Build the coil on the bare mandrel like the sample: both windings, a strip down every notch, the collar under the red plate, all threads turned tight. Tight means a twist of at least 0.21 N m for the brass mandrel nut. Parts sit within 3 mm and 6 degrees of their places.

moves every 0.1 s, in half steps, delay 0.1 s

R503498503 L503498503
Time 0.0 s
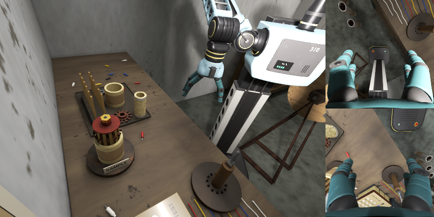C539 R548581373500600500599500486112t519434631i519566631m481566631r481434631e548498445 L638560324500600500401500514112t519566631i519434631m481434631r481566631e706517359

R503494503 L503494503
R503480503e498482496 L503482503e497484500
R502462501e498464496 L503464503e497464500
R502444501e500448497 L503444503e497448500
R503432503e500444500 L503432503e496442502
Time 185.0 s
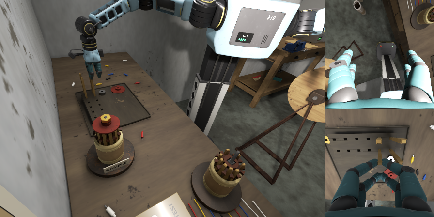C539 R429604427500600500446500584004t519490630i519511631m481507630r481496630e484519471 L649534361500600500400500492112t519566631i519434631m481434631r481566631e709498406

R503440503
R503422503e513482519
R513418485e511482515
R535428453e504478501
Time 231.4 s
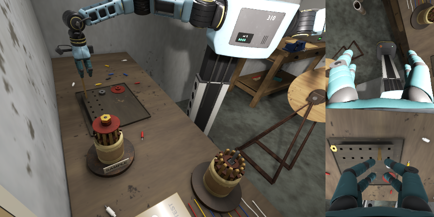C539 R420599422500600500445500583018t519483631i519517631m481517631r481483631e481524464 L649534361500600500400500492112t519566631i519434631m481434631r481566631e709498406

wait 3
R502508504
R500520503
R502528501
R502528501
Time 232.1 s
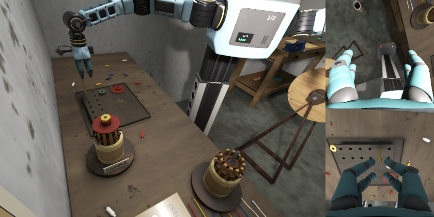C539 R420600422500600500445500584018t519483631i519517631m481517631r481483631e481524464 L649534361500600500400500492112t519566631i519434631m481434631r481566631e709498406

R502518501
hold
hold
R503500503
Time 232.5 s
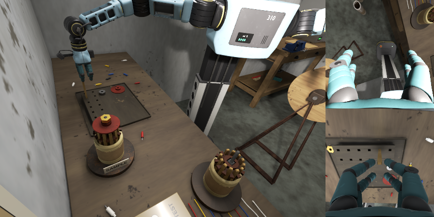C539 R420604422500600500445500584018t519483631i519517631m481517631r481483631e481525462 L649534361500600500400500492112t519566631i519434631m481434631r481566631e709498406

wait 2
Rt500504500i500496500m500495500r500505500
hold
Ri500496500m500495500r500506500
Rt500504500i500496500m500495500r500506500
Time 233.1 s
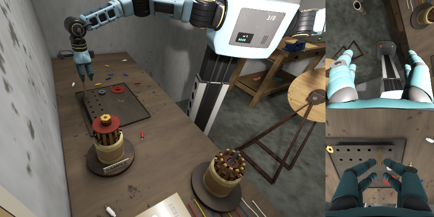C539 R420604422500600500445500584013t519486631i519515631m481514631r481486631e481525462 L649534361500600500400500492112t519566631i519434631m481434631r481566631e709498406

Ri500496500m500495500r500506500
Rt500504500i500496500m500495500r500506500
Rt500499500i500501500m500495500
Rt500502499i500496498m500497498r500504498
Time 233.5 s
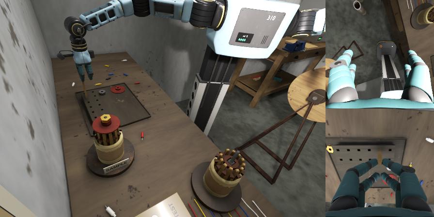C539 R420604422500600500445500584007t519489631i519512631m481509631r481493631e481525462 L649534361500600500400500492112t519566631i519434631m481434631r481566631e709498406

Rt500507497i500487494m500489494r500511494
Rt500513494i500479490m500482489r500519489
R502486501t500514493i500478489m500479488r500521487
R502466501m500480489r500520488
R503442503
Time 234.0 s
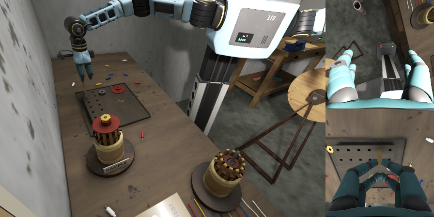C539 R420604422500600500445500584004t519490630i519510630m481506630r481496630e481525463 L649534361500600500400500492112t519566631i519434631m481434631r481566631e709498406

R503426503t500513494
R517420493498500499500
R542426476e509482523
R567440460498494499500e514484530
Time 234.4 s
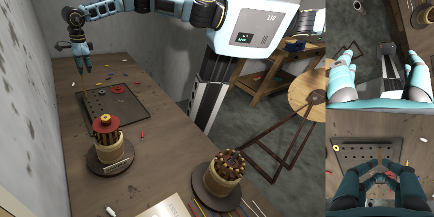C539 R420594421500600500445500584004t519490630i519511630m481506630r481496630e482522465 L649534361500600500400500492112t519566631i519434631m481434631r481566631e709498406

R581454449500482500500e512488526
R589464442500470500500
R597468436501460498500
R606470433500454497500
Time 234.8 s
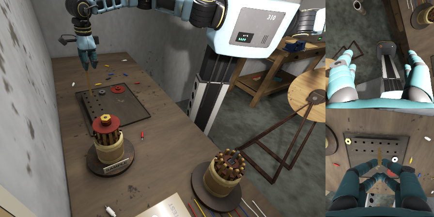C539 R432585414500600500439500579004t519490630i519511630m481506630r481496630e484519470 L649534361500600500400500492112t519566631i519434631m481434631r481566631e709497406

R612470428500454497500
R617470426498456499500e497498492
R618470425498458499500e492504482
R619470423498460499500e486506470
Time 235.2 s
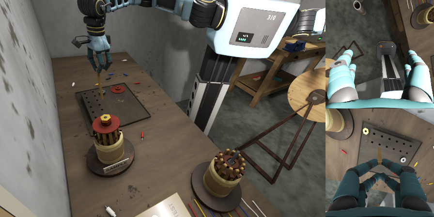C539 R449580402500600500421500561004t519490630i519511630m481506630r481496630e484517470 L649534361500600500400500492112t519566631i519434631m481434631r481566631e709497406

R619472423500460497500e483506462
R619472423500462497500e481506452
R619472423500462497500e479510442
R621470424500462497500
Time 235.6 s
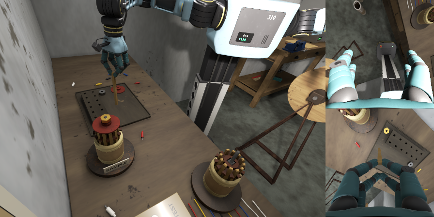C539 R468576390500600500409500542004t519490630i519511630m481506630r481496630e482518465 L649534361500600500400500492112t519566631i519434631m481434631r481566631e709497406

R619470426498462499500
R619470426498462499500
R618472425498462499500
R618472425498462499500
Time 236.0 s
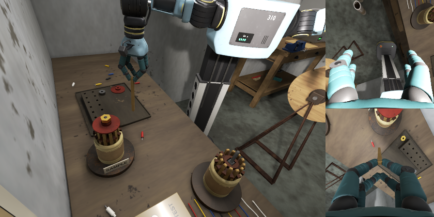C539 R487571377500600500402500522004t519490630i519511630m481506630r481496630e478520453 L649534361500600500400500492112t519566631i519434631m481434631r481566631e709497406

R617472426500462500500
R617470426500462500500
R618470425498462499500
R618470425500462497500
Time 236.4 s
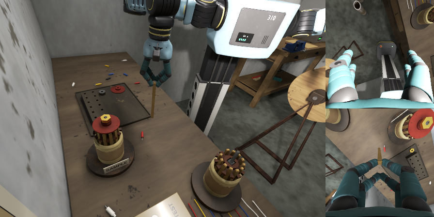C539 R506567364500600501400500501004t519490630i519511630m481506630r481496630e478523434 L649534361500600500400500492112t519566631i519434631m481434631r481566631e709497406

R618470425498462499500e539514370
R617470426498460499500e550508372
R618470427498460499500e560500375
R617472429498458499500
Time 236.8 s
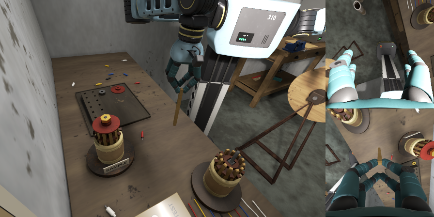C539 R524562351500600501402500479004t519490630i519511630m481506630r481496630e483525413 L649534361500600500400500492112t519566631i519434631m481434631r481566631e709497406

R614474429498454499500
R606476433497454500500
R598480439497458500500e578478419 Le500500500
R588486444497468500500e576474431
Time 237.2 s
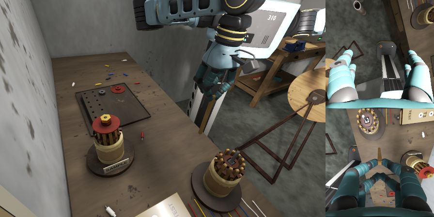C539 R543558339500600501411501455004t519490630i519511630m481506630r481496630e495525395 L649534361500600500400500492112t519566631i519434631m481434631r481566631e709497406

R581494449
R565506458
R541522474
R516526490
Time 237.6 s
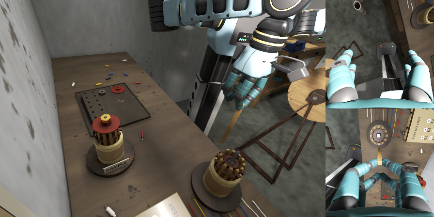C539 R557556330500600501418501443004t519490630i519511630m481506630r481496630e507522385 L649534361500600500400500492112t519566631i519434631m481434631r481566631e709497406

R503520500
hold
hold
hold
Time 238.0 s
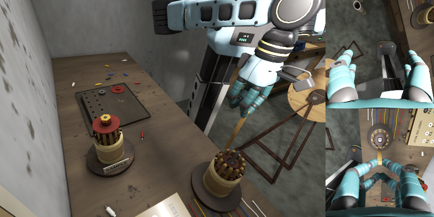C539 R559560329500600500418500443004t519490630i519511630m481506630r481496630e508523384 L649534361500600500400500492112t519566631i519434631m481434631r481566631e709497407

hold
hold
hold
R497500503
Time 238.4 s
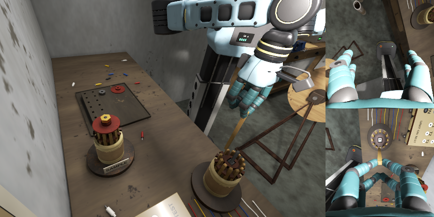C539 R559560329500600500418500443004t519490630i519511630m481506630r481496630e508523384 L649534361500600500400500492112t519566631i519434631m481434631r481566631e709497407

hold
hold
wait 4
R502508504499500502500
R502520504499500504500
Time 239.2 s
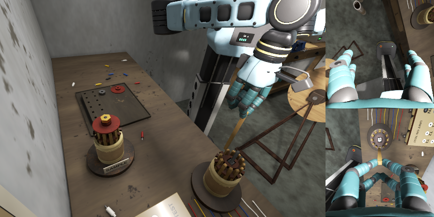C539 R559560329500600500418500443004t519490630i519511630m481506630r481496630e508523384 L649534361500600500400500492112t519566631i519434631m481434631r481566631e709497407

R502534504
R502540501497500503500
R502540501
R500540503
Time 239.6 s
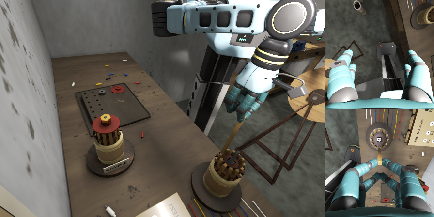C539 R559565329498600500418498443004t519490630i519511630m481506630r481496630e508525384 L649534361500600500400500492112t519566631i519434631m481434631r481566631e709497407

R500544503
R500552503
R500558503
R500564503
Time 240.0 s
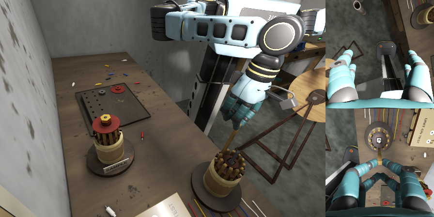C539 R559572329498600499418498443004t519490630i519511630m481506630r481496630e507528384 L649534361500600500400500492112t519566631i519434631m481434631r481566631e709497407

R500574503
R500584503
R500580503
R500568503
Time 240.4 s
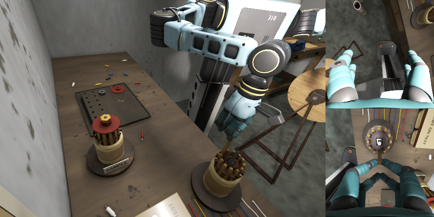C539 R559584329498600499418498443004t519490630i519511630m481506630r481496630e507532385 L649534361500600500400500492112t519566631i519434631m481434631r481566631e709497407

R500554503
R500542503
R500528503
hold
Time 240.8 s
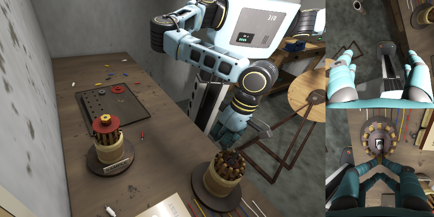C539 R559594329498600499418498443004t519490630i519511630m481506630r481496630e507536385 L649534361500600500400500492112t519566631i519434631m481434631r481566631e709497407

hold
hold
hold
Rt500510496i500484492m500485492r500515492
Rt500503499i500494498m500495498r500505498
